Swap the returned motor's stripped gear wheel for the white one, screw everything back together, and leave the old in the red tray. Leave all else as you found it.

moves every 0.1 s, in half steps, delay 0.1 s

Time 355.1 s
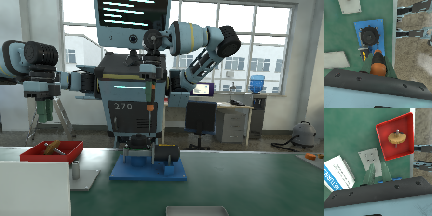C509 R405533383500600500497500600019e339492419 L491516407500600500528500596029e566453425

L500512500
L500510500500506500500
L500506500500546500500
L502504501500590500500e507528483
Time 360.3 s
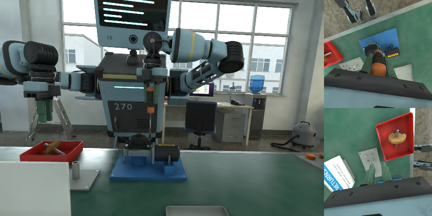C509 R405533383500600500497500600019e339492419 L492517406500600500596500471029e569468416

L498500501500382500500e495464517
L498500501500382500500
L498498501500382500500
L498500499500388500500e493468519
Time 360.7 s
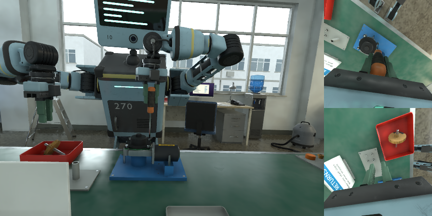C509 R406533383500600500497500600019e339492419 L492517407499600500589500546029e568462419

L498506499500424500500
L500510500500462500500e498500499
L500508500500486500500e500510494
hold
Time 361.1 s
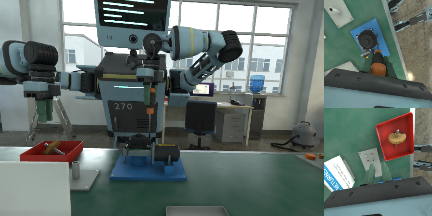C509 R405533383500600500497500600019e339492419 L491518407500600500556500583029e567459421

L500504500
hold
L500504500500510500500
L500504500500548500500e504540476
L500504500502588501500
